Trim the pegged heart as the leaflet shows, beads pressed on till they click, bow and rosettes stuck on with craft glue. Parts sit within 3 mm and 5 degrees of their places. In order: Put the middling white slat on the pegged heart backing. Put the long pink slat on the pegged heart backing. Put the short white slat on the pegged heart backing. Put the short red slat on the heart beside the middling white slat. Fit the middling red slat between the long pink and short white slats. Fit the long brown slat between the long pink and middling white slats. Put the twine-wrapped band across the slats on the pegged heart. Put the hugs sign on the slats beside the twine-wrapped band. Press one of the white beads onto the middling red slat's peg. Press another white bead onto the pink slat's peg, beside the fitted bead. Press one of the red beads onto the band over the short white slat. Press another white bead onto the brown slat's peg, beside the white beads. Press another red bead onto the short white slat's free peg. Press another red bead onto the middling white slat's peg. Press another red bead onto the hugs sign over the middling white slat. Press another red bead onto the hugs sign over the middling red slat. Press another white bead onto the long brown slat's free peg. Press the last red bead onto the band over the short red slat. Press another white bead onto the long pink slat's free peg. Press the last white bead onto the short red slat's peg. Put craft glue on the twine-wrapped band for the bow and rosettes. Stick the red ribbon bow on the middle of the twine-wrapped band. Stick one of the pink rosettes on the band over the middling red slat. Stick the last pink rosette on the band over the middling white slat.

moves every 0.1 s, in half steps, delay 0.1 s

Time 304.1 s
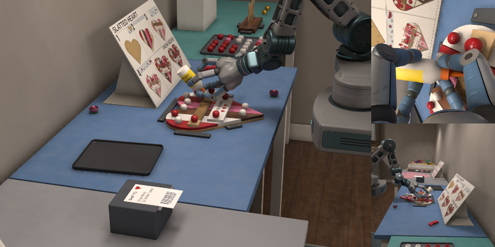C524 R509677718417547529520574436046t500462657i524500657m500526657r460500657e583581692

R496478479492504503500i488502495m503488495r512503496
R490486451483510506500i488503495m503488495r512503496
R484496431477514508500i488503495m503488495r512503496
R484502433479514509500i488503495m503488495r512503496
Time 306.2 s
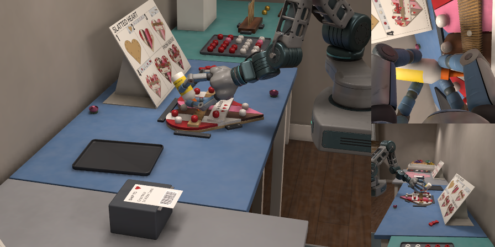C524 R503675689417547529497549413046t500462657i524500657m500526657r460500657e583583672

Ri488503495m503488495r512503497
Ri488503495m503488495r512503497
Ri488503495m503488495r512503496
Rt500507498i488503495m503488495r512503496
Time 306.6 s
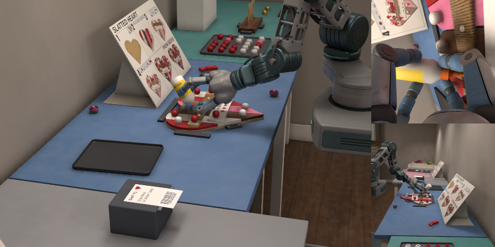C524 R503677689417547529496548412046t500462657i524500657m500526657r460500657e581585670

Ri488503495m503488495r512503496
Ri488503495m503488495r512503496
Ri488503495m503488495r512503497
Ri488503495m503488495r511503497
Ri488503495m503488495r511503497
Ri488503495m504488495r511503496
R500498500i488503495m504488495r511503496
R500488500i488503495m504488495r511503496
R499474497499502502500i488503495m504488495r511503497e500478500
R495460491486510507500i489503495m504488495r511503497
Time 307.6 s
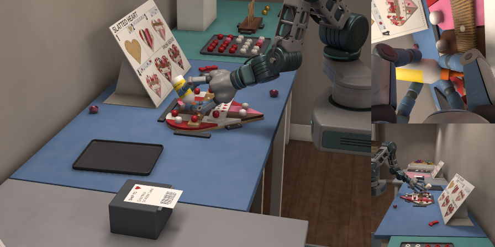C524 R503676689417547529496548412046t500462657i524500657m500526657r461500656e581584670

R487454484471522514500i489503495m504488495r511503497
R480466479457532522500i488503495m504488495r511503497e499488491
R477482476451538526500i488503495m504488495r511503497e478504470
R473496470448538529500i488503495m504488495r511503497e468514457
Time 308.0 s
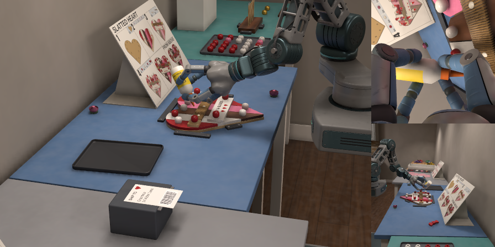C524 R501668686417545532480529407046t500462657i524500657m500526657r460500656e583580671

R475496471447538530500i488503495m504488495r511503497e474520462
R477494471444538532500i489503495m504488495r511503497e477522465
R476496473445538534500i489503495m504488495r511503497e484522470
R477496471445536534500i488503495m504488495r511503497e489528474
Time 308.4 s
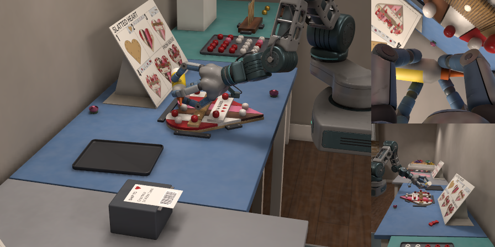C524 R495667680417541538453486413046t500462657i524500657m500526657r460500656e577583663

R477496471447534535500i488503495m504488495r511503497
R476496473447532537500i488503495m504488495r511504497
R477498471446532539500i489503495m504488495r511504497
R476496473446532539500i489503495m504488495r511504497
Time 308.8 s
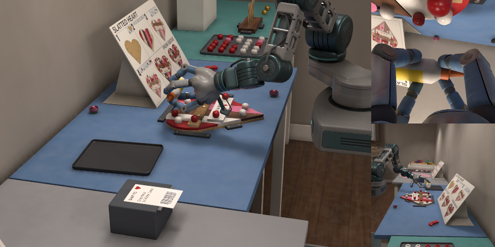C524 R490666675418536544443443441046t500462657i524500657m500526657r460500656e575589658

R477496471448530539500i488503495m504488495r511504497
R476496473447530541500i488503495m504488495r511504497
R477496471448528544500i488503495m504488495r511504497
R475496471448526544500i489503495m504488495r511504497
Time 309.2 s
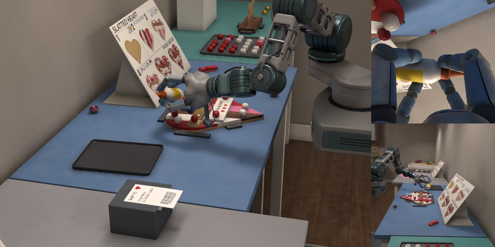C524 R485666669419531550455412482046t500462657i524500657m500526657r460500656e572597653

R475498471448526544500i489503495m504488495r511504497
R476496473447524546500i488503495m504488495r511504497
R476496473449522546500i488503495m504488495r511504497e490552483
R476496473449522546500i488503495m504488495r511504497
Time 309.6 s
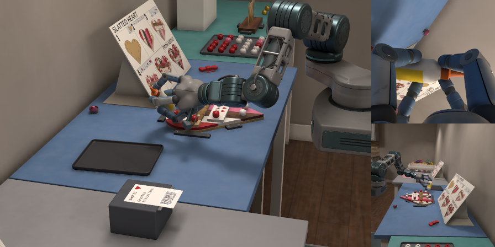C524 R480665663421525555486404525046t500462657i524500657m500526657r460500656e569606648

R478498474451520547500i489503495m504488495r511504497
R481504477461516538500i489503495m504488495r511504497e479534477
R487510484474510528500i489503495m504488495r511504497e458490455
R490512487478508522500i488503495m504488495r511504497e447462440
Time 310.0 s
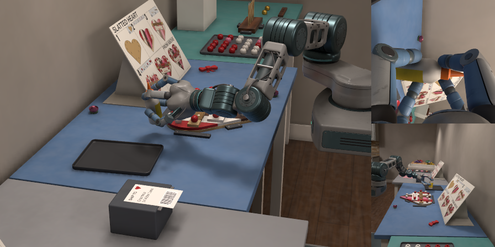C524 R475664658422520559521419555046t500462657i524500657m500526657r460500656e565616644

R490516487483506517500i489503495m504488495r511504497
R496522494489504511500i489503495m504488495r511504497
R502524501i489503495m504488495r511504497e482506475
R500514500i489503495m504488495r511504497
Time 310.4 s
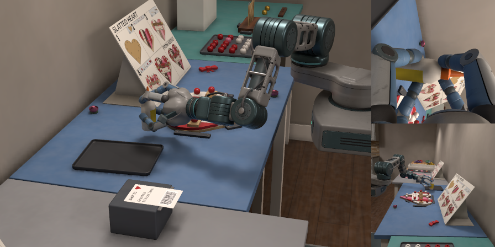C524 R473668656422517561534430563046t500462657i524500657m500526657r460500656e558613636

Ri489503495m504488495r511504497
Ri489503495m504488495r511504497
Ri489503495m504488495r511504497
Ri489503495m504488495r510504497
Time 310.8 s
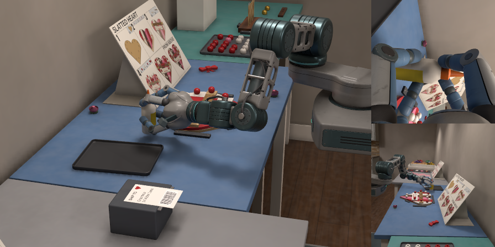C524 R474670656422517561534430563046t500462657i524500657m500526657r460500656e556612633

R500506500i489503495m504488495r510504497
R500514500i489503495m504488495r510504497
R500520500i489503495m504488495r511504497
R500520500i489503495m504488495r511504497
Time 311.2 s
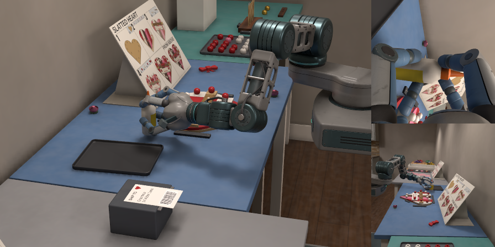C524 R473671656422517561534430563046t500462657i524500657m500526657r460500656e556614633

R501518503i489503496m504488495r510504498
R499512502i489503496m504488495r510504498
R500506500i489503495m504488495r511504497
Ri488503495m504488495r511504497
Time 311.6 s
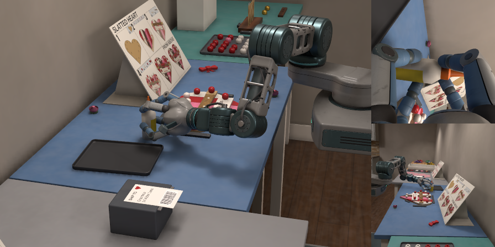C524 R473675656422517561534430563046t500462657i524500657m500526657r460500657e555616632

Ri488503495m504488495r511504497
Ri489503495m504488495r511504497
Ri489503495m504488495r511504497
Rt500504499i493502497m503493497r506503498
Rt500501500i499500500m500499500r501500500
Rt500498500i502500500m500502500r498500500
Rt500496500i504500500m500504500r496500500
Rt500492500i512500500m500512500r492500500
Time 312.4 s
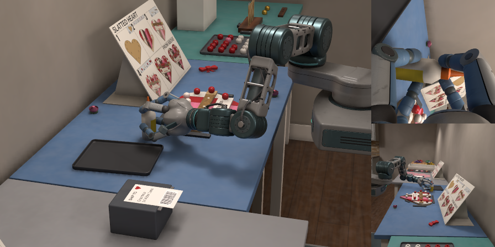C524 R473675656422517561534430563048t500461657i526500657m500528657r459500657e555617632

Rt500485500i527500499m500524499r485500500
Rt500490500i522500500m500520500r489500500
Rt500498500i514500500m500512500r497500500
Ri504500500r503500500
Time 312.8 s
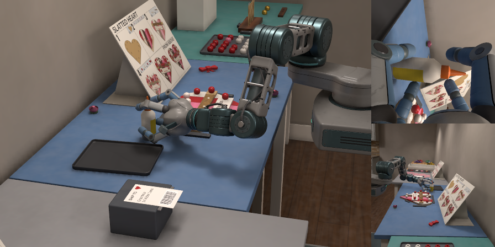C524 R473675656422517561534430563079t500448657i546500657m500546657r448500657e555617632

hold
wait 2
R503500499
R509500495
R519498486e508492486
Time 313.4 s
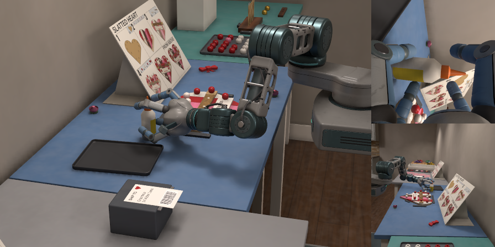C524 R474675656422517561534430563080t500451657i550500657m500550657r450500657e555617632

R531494476
R540486469
R543476468
R540476471
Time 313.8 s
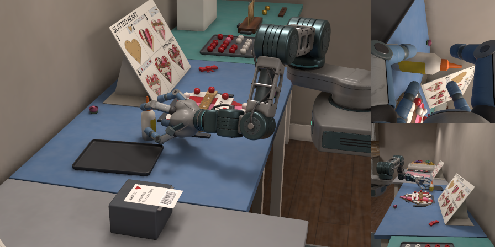C524 R479674651422517560534430563080t500451657i550500657m500550657r450500657e559615628

R527482476
R516488493t500498500i502500500m500502500r498500500
R510492513499502497500
R510494534497500492500
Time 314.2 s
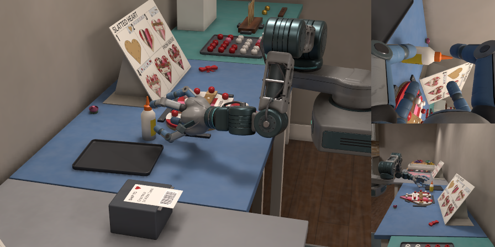C524 R485670647422517560534430563080t500450657i550500657m500550657r450500657e563609623

R513494559493500486500
R517492587489500478500
R521488610487498473500e499394584
R526486624486498471500e502390602
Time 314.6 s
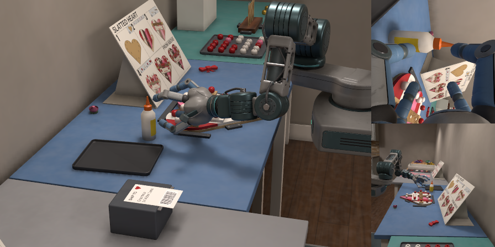C524 R488669658424527559527430566083t500449657i551500657m500551657r449500657e565599634

R527488627484498470500
R527488631484498470500
R527488631484498470500
R526492629484498470500
